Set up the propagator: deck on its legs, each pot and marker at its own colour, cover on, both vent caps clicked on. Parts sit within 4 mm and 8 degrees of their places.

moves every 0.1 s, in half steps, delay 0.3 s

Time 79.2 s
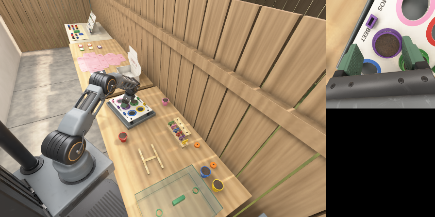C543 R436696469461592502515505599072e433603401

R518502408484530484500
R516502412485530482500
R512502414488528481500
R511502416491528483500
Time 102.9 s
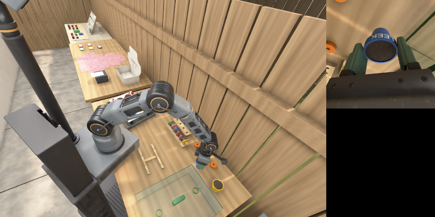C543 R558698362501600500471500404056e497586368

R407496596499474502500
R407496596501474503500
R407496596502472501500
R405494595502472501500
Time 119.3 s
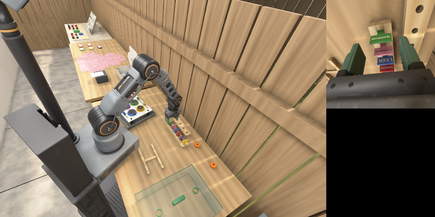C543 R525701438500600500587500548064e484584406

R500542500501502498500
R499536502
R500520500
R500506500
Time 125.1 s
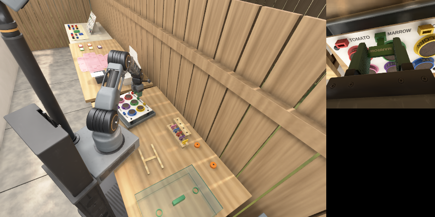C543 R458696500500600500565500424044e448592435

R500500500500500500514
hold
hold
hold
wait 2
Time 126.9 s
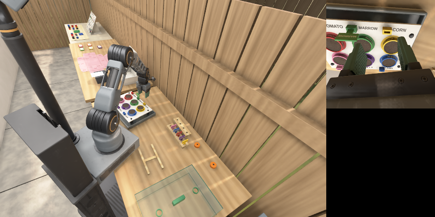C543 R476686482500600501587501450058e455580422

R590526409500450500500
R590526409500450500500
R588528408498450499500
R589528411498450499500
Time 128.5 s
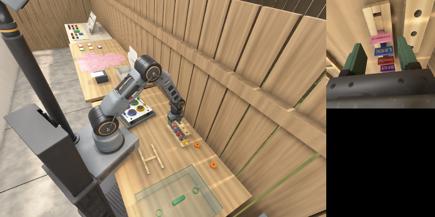C543 R529701430500600500588500547058e486584402

R500536500
R500520500
hold
R500500500
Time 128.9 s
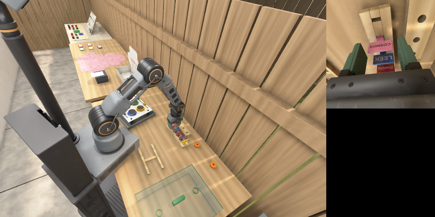C543 R529709430500600500588500548058e490589404

hold
R500500500500500500482
hold
hold
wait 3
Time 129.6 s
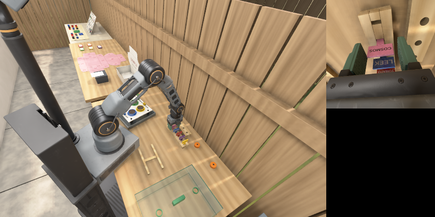C543 R529710430500600500588500548058e490589405

hold
hold
R500494500500500500495
R500470500
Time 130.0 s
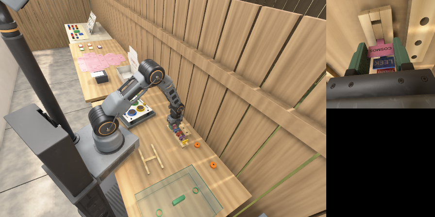C543 R529710430500600500588500548044e490589405

R493442503500502500500
R467422515500510500500
R439416531500520500500
R410434544499530502500
R393458554499536502500
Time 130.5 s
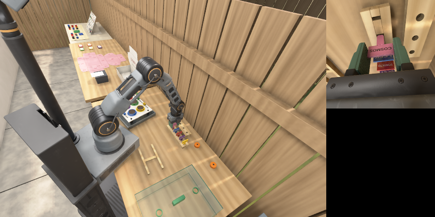C543 R528701431500600500588499547044e483582402

R382476560500538500500
R379488560502540501500
R378496559501540503500
R378500559501540503500
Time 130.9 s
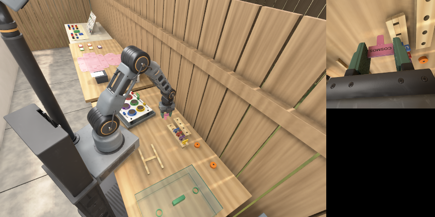C543 R508688441501600500597499525044e468572404

R377500561502542501500
R377502561502542501500
R378502562499540502500
R378500562499540502500
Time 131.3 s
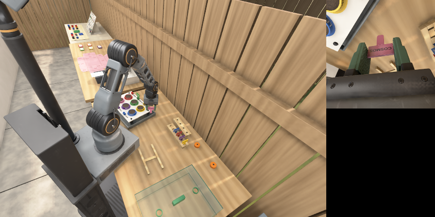C543 R481687453500600500600500495044e455570408

R377502561502540501500
R377502561502540501500
R376502563501542503500
R377502561501542503500
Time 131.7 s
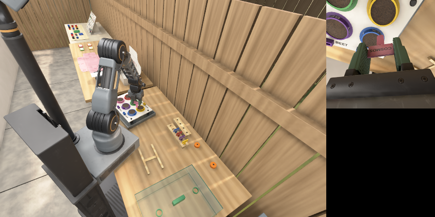C543 R454687466501600500594499465044e443571414

R379504560502540501500
R386508557500538500500
R409518546499530502500
R439524531501520503500
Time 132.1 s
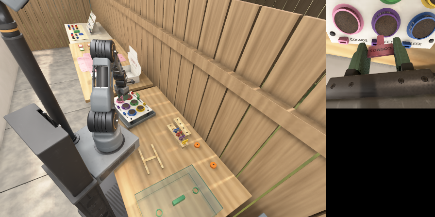C543 R427687478500600500578500438044e431576421

R472516516
R491506504
hold
hold
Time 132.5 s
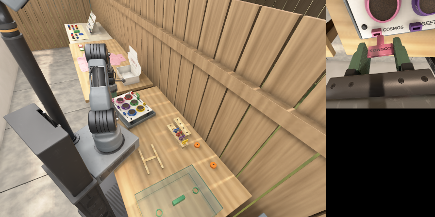C543 R410690487500600500565500424044e424582427

R502502501
R502506501
R500510500
R500510500
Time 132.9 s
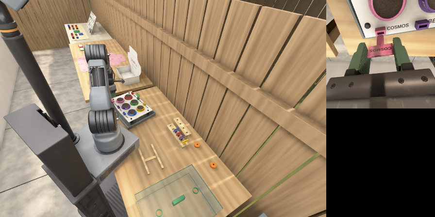C543 R409691487499600500565501424044e424583427

R501510498
R501510498
R500512500
R500512500
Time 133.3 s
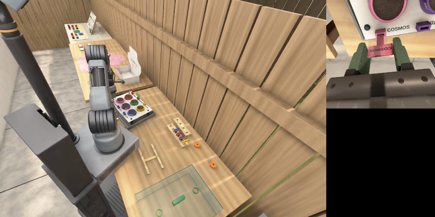C543 R409693487499600500565501424044e424584428

R500512500
R500510500
R500508500
hold
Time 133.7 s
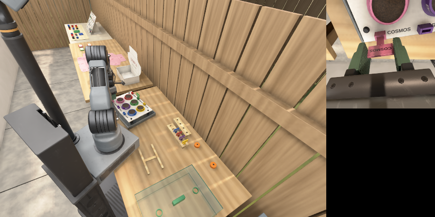C543 R409696487499600500565501424044e423585429

hold
R500500500
hold
R500500500500500500514
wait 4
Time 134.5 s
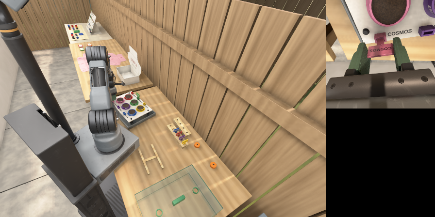C543 R409697487499600500565501424044e423586429

hold
R501490498
R503466499
R516448493500496500500
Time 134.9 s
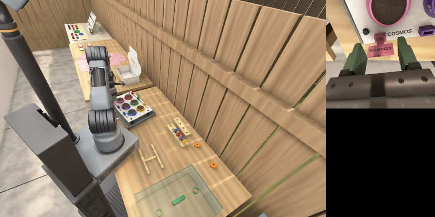C543 R409697487499600500565501424058e423586429

R542448476500486500500
R570458461500478500500
R594476449500470500500
R607494443498466499500
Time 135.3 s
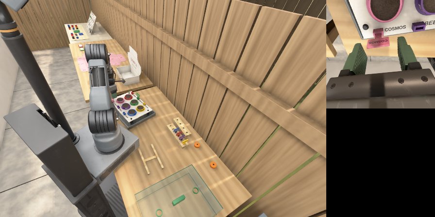C543 R414688484499600500569501427058e426579424

R611506441499464497500
R612512439501464498500
R612516439500464500500
R612520439498466499500
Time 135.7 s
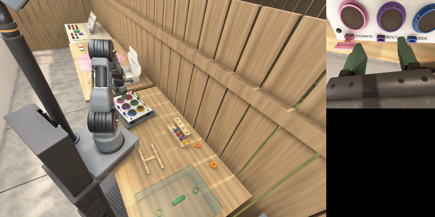C543 R436685473500600500584501446058e437572416

R611520441498466499500
R612520439499464497500
R612520439501464498500
R612520439500464500500
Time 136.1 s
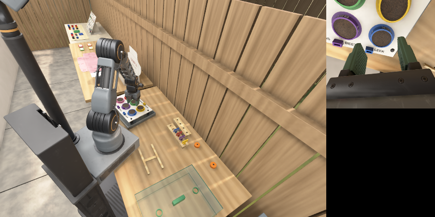C543 R461689460499600500595501470058e448570412

R613518440498464499500
R613518440499464497500
R613520440499464497500
R612520442499464497500
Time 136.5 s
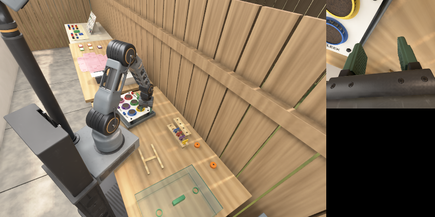C543 R485693447499600500600501497058e461572408

R612520442498464499500
R612520439498464499500
R611520441501466498500
R599518448501470498500
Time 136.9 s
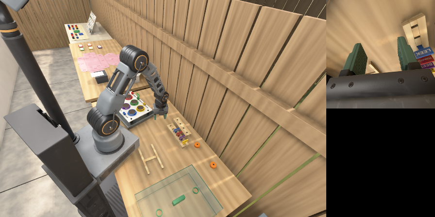C543 R510697435500600500597500524058e475576404

R576514459498476499500
R550510474498484499500
R523504488
R507502497
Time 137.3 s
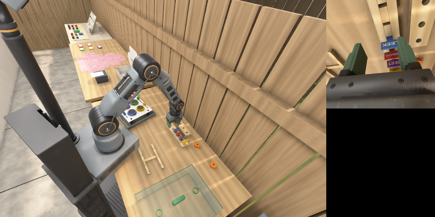C543 R531700424500600501589500545058e487582399

hold
hold
hold
R499518502
R499536502
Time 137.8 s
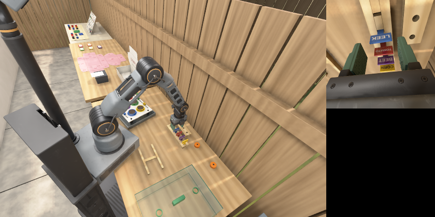C543 R534701422500600500588500548058e488584398

R500540500
R502534501
R500522500
hold
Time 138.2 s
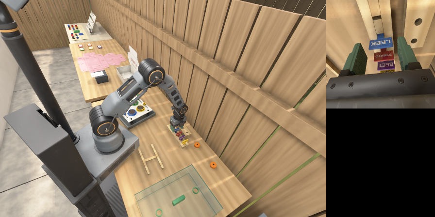C543 R534707422500600500588500548058e491587400

hold
hold
R500500500500500500482
hold
hold
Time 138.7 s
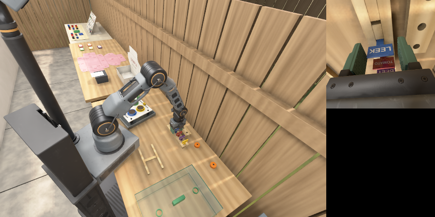C543 R534710422500600500588500548058e492589400

hold
hold
hold
hold
R500500500500500500495
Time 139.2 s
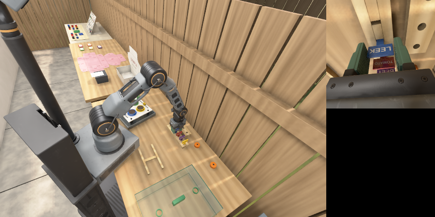C543 R534710422500600500588500548044e492589400

R500486500
R497462501
R480446506500508500500
R449446518500520500500
R417454529500534500500
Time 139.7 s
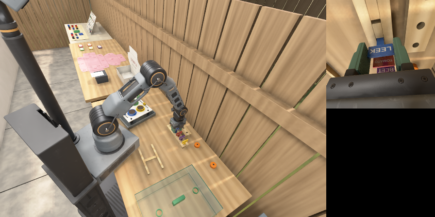C543 R534706422500600500588500548044e491587399

R394466536500544500500
R382476541500548500500
R378484543501550503500
R376486542501552503500
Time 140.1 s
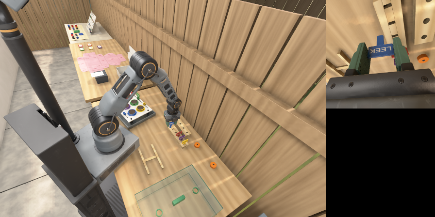C543 R517696428501600500597499526044e478576400

R376488542502552501500
R376488542502550501500
R375488544501550503500
R375488544501552503500
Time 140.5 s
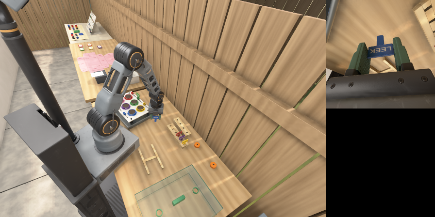C543 R490693437501600500599499487044e463569403

R375488544499552502500
R376490542499552502500
R378492543502550501500
R397500536502542501500
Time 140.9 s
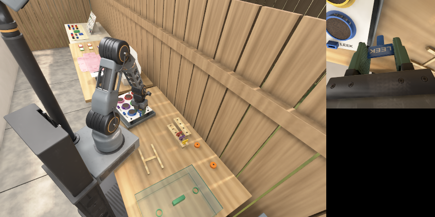C543 R463690446501600500587499450044e449567405

R423512526501530503500
R456516515501518503500
R483510509
hold
